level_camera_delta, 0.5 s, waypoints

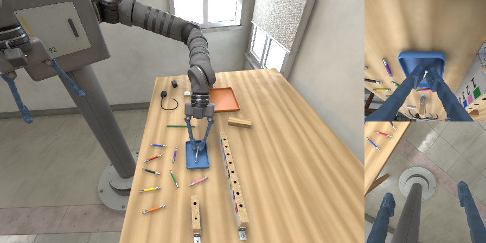R -373 258 390, 0 100 0, -67 0 -74, 124. L 15 498 409, -10 87 -49, 98 0 -20, 5. Camera 523, -6 67 74, 100 8 0

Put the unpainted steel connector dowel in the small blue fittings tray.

L500500500500500500517
